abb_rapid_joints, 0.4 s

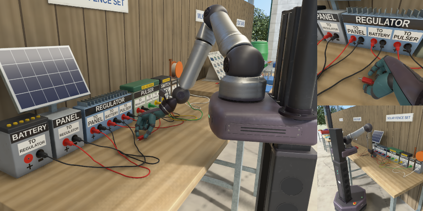R joints 74 63 29 121 -62 -26 33, 428 -142 20, 21 53 -82, 93 -37 0, 14, tips 15 26 124, 15 67 125, 6 43 74, -10 40 66, -21 39 59. Torso joints 743. Base. Camera 174 799 425, 18 -94 -27, -98 -19 0
MoveAbsJ [74.4,63.1,29.0,121.1,-62.3,-25.5,33.0], vmax, fine, tool0;
g_MoveTo 13.9;
Set_thumb [15.1,26.5,124.1];
Set_index [15.3,67.4,125.4];
Set_middle [6.4,43.4,73.8];
Set_ring [-9.5,40.1,65.7];
Set_little [-21.5,38.8,59.4];
Set_torso [743.3];
Set_base [0.0,0.0,0.0];

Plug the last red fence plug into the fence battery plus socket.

MoveAbsJ [73.8,63.8,28.3,120.6,-61.5,-26.1,31.9], vmax, fine, tool0;
g_MoveTo 9.3;
Set_thumb [15.1,30.4,124.0];
Set_index [15.3,62.4,125.4];
Set_middle [6.3,43.5,74.0];
Set_ring [-9.5,40.1,65.8];
Set_little [-21.3,38.8,59.4];
